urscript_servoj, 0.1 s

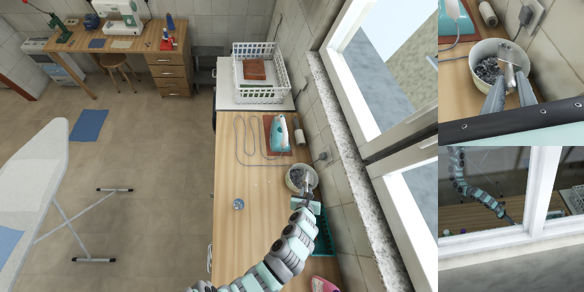R joints 20 1 14 25 41 -16 133, 657 -228 146, 79 -7 -60, 25 -87 43, 21. Torso joints 525. Base. Camera 274 34 974, 39 24 -89, 53 -85 0
servoj([0.3522, 0.0130, 0.2528, 0.4293, 0.7204, -0.2781, 2.3198])
rq_move(206)
set_torso([0.525])
set_base([0.000, 0.000, 0.0000])

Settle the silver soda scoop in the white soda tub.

servoj([0.3411, -0.0039, 0.2552, 0.4281, 0.7275, -0.2343, 2.2590])
rq_move(254)
set_base([0.000, 0.000, 0.0001])
